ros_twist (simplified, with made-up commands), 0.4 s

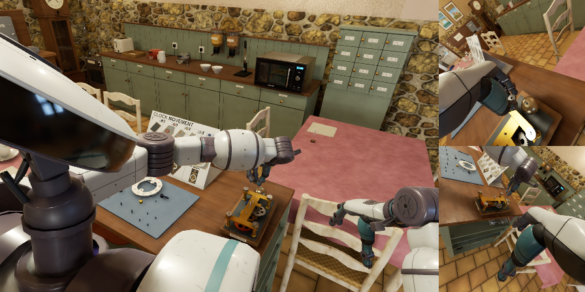R 496 -456 251, -1 -1 -100, 87 50 -1, 119, tips 21 -14 152, 30 130 154, 6 130 155. L 834 -139 130, 1 3 -100, -61 -79 -3, 13, tips 21 -41 153, 34 -73 154, 9 -76 154. Base. Camera -108 -245 837, 83 25 -50, 30 -95 3

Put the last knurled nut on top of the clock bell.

right_twist: {linear: {x: 0.000, y: 0.000, z: 0.000}, angular: {x: 0.00, y: 0.00, z: 0.00}}
right_gripper: {position: 0.119}
right_thumb: {thumb_x: 0.000, thumb_y: 0.000, thumb_z: 0.000}
right_index: {index_x: 0.000, index_y: 0.000, index_z: 0.000}
right_middle: {middle_x: 0.000, middle_y: 0.000, middle_z: 0.000}
left_twist: {linear: {x: 0.023, y: -0.052, z: -0.027}, angular: {x: 0.01, y: 0.00, z: 0.22}}
left_gripper: {position: 0.000}
left_thumb: {thumb_x: 0.004, thumb_y: 0.000, thumb_z: 0.000}
left_index: {index_x: 0.000, index_y: 0.000, index_z: 0.000}
left_middle: {middle_x: 0.000, middle_y: 0.000, middle_z: 0.000}
cmd_vel: {linear: {x: 0.000, y: 0.000}, angular: {z: 0.000}}
